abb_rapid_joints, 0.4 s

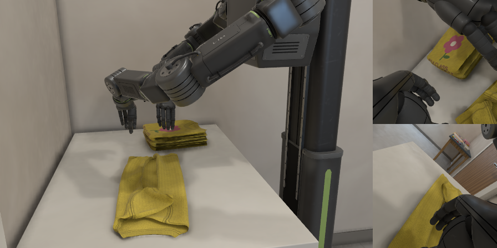R joints 32 72 -69 127 80 -41 -42, 311 -182 133, 0 0 -100, 9 100 0, 35, tips 13 15 105, 17 63 105, 3 63 105, -10 64 102, -23 65 92. L joints 54 -5 -76 62 -105 57 138, 444 -191 128, 0 -1 -100, 14 99 -1, 35, tips 13 -15 104, 17 -63 105, 4 -63 105, -11 -64 102, -23 -65 92. Torso joints 830. Base. Camera 442 948 464, -16 -95 -28, -99 17 -2
T_ROB_R: MoveAbsJ [32.1,72.1,-69.5,126.5,80.0,-41.2,-42.3], vmax, fine, tool0;
T_ROB_R: g_MoveTo 35.5;
T_ROB_R: Set_thumb [12.6,15.2,104.7];
T_ROB_R: Set_index [17.4,63.4,105.3];
T_ROB_R: Set_middle [3.2,63.2,105.4];
T_ROB_R: Set_ring [-10.4,63.8,101.7];
T_ROB_R: Set_little [-23.5,65.5,91.9];
T_ROB_L: MoveAbsJ [53.9,-4.9,-75.5,62.4,-105.3,57.4,137.6], vmax, fine, tool0;
T_ROB_L: g_MoveTo 35.3;
T_ROB_L: Set_thumb [12.5,-15.3,104.3];
T_ROB_L: Set_index [17.3,-63.0,105.0];
T_ROB_L: Set_middle [3.6,-63.3,105.2];
T_ROB_L: Set_ring [-10.6,-63.6,102.3];
T_ROB_L: Set_little [-22.8,-65.5,92.1];
Set_torso [830.3];
Set_base [0.0,0.0,0.0];

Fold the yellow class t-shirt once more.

T_ROB_R: MoveAbsJ [32.5,71.9,-70.4,126.0,79.9,-40.8,-42.6], vmax, fine, tool0;
T_ROB_R: g_MoveTo 35.3;
T_ROB_R: Set_thumb [12.4,14.7,104.7];
T_ROB_R: Set_index [17.4,63.7,105.3];
T_ROB_R: Set_middle [3.1,63.1,105.4];
T_ROB_R: Set_ring [-10.5,64.3,102.1];
T_ROB_R: Set_little [-23.4,65.7,91.9];
T_ROB_L: MoveAbsJ [53.8,-4.9,-75.7,61.9,-105.1,57.1,137.1], vmax, fine, tool0;
T_ROB_L: g_MoveTo 35.1;
T_ROB_L: Set_thumb [12.7,-14.6,104.5];
T_ROB_L: Set_index [17.3,-62.7,105.5];
T_ROB_L: Set_middle [3.6,-63.2,105.2];
T_ROB_L: Set_ring [-10.7,-63.4,102.2];
T_ROB_L: Set_little [-22.8,-65.3,92.1];
Set_torso [824.7];
Set_base [0.1,0.1,0.0];
